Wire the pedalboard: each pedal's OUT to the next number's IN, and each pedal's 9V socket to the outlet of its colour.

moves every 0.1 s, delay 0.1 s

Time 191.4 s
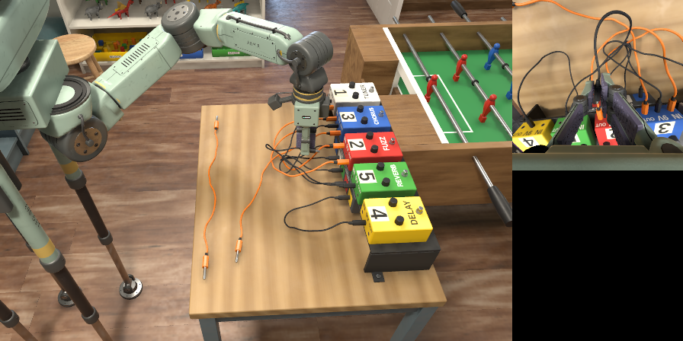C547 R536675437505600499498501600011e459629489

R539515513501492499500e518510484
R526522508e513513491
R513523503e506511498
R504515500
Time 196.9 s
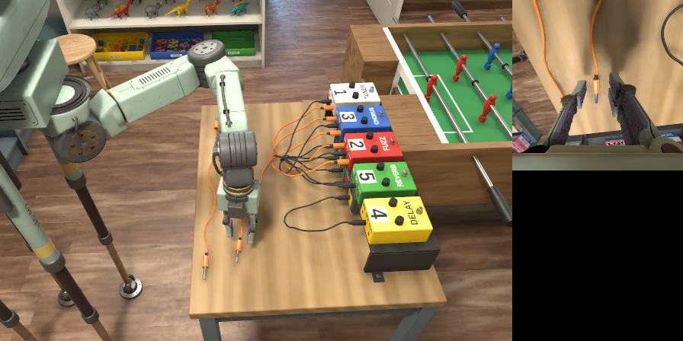C547 R491701392500600495599500488036e471649482

R498511500500500500487
R497520499
R498518498e500506502
R500511499
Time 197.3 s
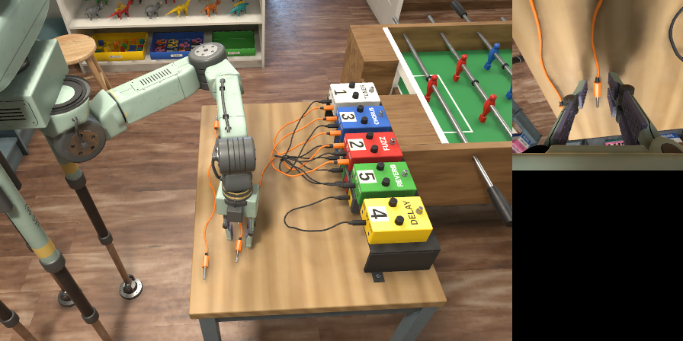C547 R490707391499600495599500488023e471652483

R500505500
hold
hold
R500500500500499500477
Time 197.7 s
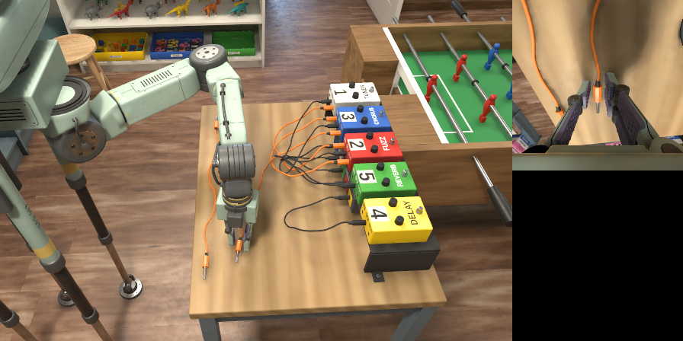C547 R490708391500600495599500488023e471653483

hold
hold
hold
hold
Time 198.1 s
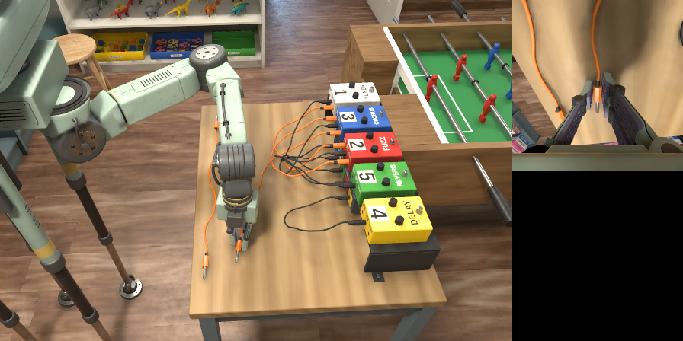C547 R490708391500600495599500489013e471653483

hold
hold
hold
R500482500500498500500
